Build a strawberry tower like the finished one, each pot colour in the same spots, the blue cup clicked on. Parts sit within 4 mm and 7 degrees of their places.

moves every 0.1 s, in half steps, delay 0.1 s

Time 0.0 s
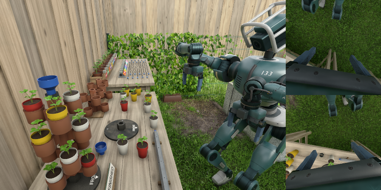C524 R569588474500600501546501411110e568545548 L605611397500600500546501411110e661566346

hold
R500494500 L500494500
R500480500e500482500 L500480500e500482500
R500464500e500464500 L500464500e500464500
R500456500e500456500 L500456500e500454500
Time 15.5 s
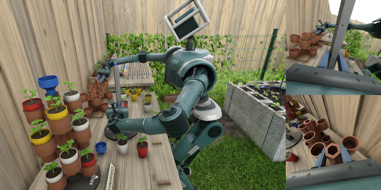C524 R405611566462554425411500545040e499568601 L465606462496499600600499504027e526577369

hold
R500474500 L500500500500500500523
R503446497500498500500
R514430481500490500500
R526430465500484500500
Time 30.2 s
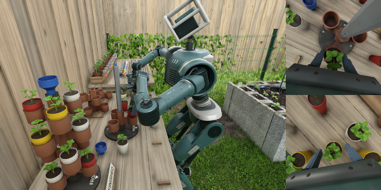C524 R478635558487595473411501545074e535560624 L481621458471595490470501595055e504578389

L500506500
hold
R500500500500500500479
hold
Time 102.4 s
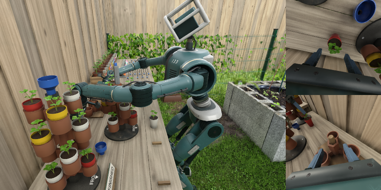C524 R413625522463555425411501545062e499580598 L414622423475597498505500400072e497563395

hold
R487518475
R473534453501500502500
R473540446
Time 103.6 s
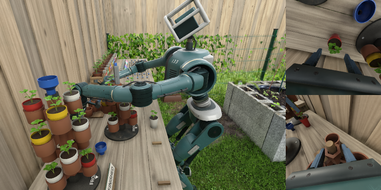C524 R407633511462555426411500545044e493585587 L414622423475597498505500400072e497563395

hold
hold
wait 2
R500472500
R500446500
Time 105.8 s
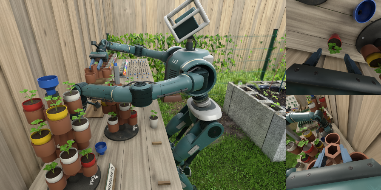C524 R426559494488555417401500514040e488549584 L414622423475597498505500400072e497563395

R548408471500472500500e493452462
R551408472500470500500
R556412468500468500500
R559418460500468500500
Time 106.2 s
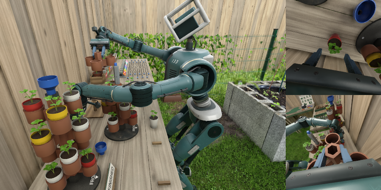C524 R439537487509555417401500489040e487539574 L414622423475597498505499400072e497562395

R563432448500468500500
R566448435499468498500
R565468423500470500500
R564484414500474500500
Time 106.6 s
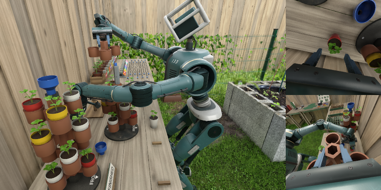C524 R451526476527555421405500468040e486533559 L414622423475597498505499400072e497562395

R560500412500476500500
R557510415498476501500
R542516435498478501500
R527516460499482498500
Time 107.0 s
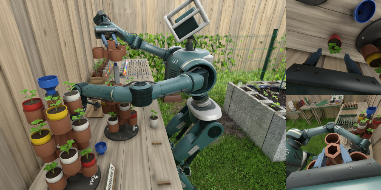C524 R464526458541556428413500451040e485533545 L414622423475597498505500400072e497562395

R512510482499490498500
R504504494500496500500
hold
hold
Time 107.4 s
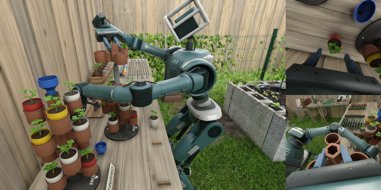C524 R466528454546555430417500445040e485533542 L414622423475597498505500400072e497562395

R499512503500502500500 L502522499
R500524504 L504544498
R497530503 L502558499
R500530500e497510519 L500558500
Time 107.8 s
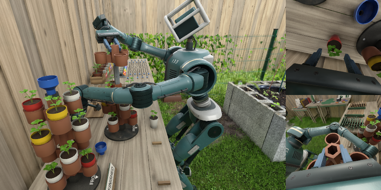C524 R466532455545555430416500446040e484536545 L415628423475597498505500400072e498566395

R500532500e497512519 L500550500
R501536502 L500536500500500500481
R501554502 L500518500
R500572500
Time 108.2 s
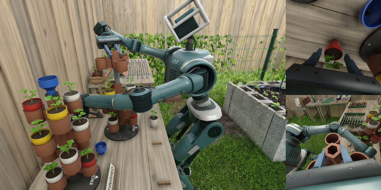C524 R466539455545555430416500446040e482540549 L415637423476597498505500400072e497570396

R500578500 L500500500
R500574500
R500556500
R500534500
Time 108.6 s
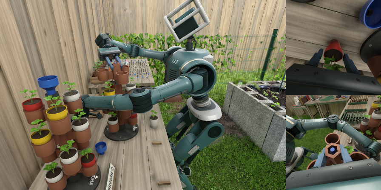C524 R466556455545555430416500446040e481549553 L415638423475597498505500400056e497570396

R500516500 L500500500498500501497
hold
hold
hold
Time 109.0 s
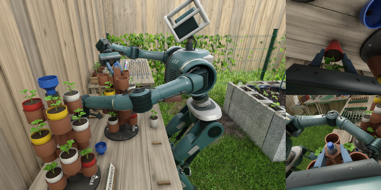C524 R466559454546555430416500446040e480550553 L415638423475597498505499400055e497570396

hold
R500500500500500500518 L500476500
L500448500
R501500502 L499420503
L499406503
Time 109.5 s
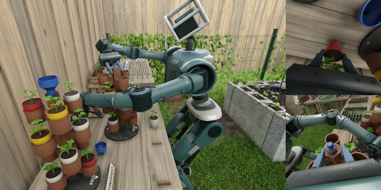C524 R466559454546555430416500445056e480551554 L415630423475597497505499400055e497565395

L499398503502500499500
R497498503 L500396504
R486482523 L502398506
R475468548501502502516 L503398507
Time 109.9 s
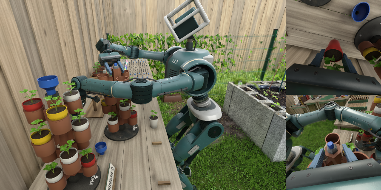C524 R466558455546555430416500445058e481550554 L414608424475597498505500400055e498556395

R478474577509506505500 L503396507
R490490595517508508500 L503396507
R504510602517508510500e522482588 L506398508
R515524602517506510500 L510398509
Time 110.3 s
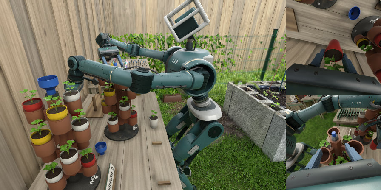C524 R462555475539564433413500450074e484546569 L415583425475597498505500400055e497545399

R521534602515506509500 L514398513
R520538600514506507500 L517402515
R518542599513506505500 L522404521
R518544599513506505500 L531408528
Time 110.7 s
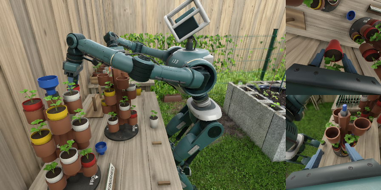C524 R466562495532571438411500454074e491548589 L418564428475597498505499400055e498535404

R518546599513506505500 L542418539
R517546597513504505500e552510567 L551430550
R516550595513504505500 L560448559
R518550594513504505500 L566466568
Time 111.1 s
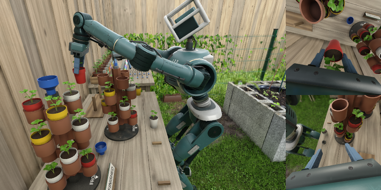C524 R469572516526578443409500458074e503552604 L428547438475597498505499400055e501527406

R518554594513504505500 L569484571e519474494
R517554593512504503500 L569496571e521470493
R518556590512504503500 L556506556e515484494
R520558589512504503500 L539514542e506496498
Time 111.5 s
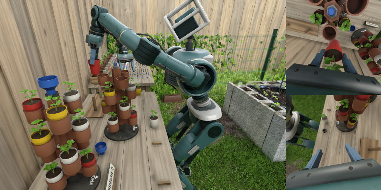C524 R473583537521584450408500461074e516556616 L442544453474597498505499400055e504522405

R520560589510504504500 L520512522502500499500
R520558589510504502500
R524560588510504502500
R524562588510504504500
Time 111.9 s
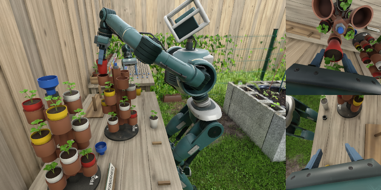C524 R478596556518588455407500464074e532560623 L446546457475597498506500400055e505522404

R523562586510502504500 L500500500
R523562586512502502500
R523564586512504503500
R523564581513504505500
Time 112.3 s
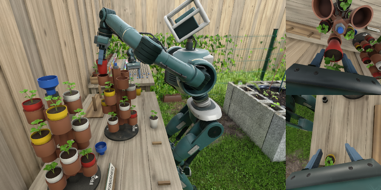C524 R483610575514591462406501466074e545562626 L446546457475597498506500400055e505522404

R519556566515504505500
R512542545514504503500
R505522522
R503508507
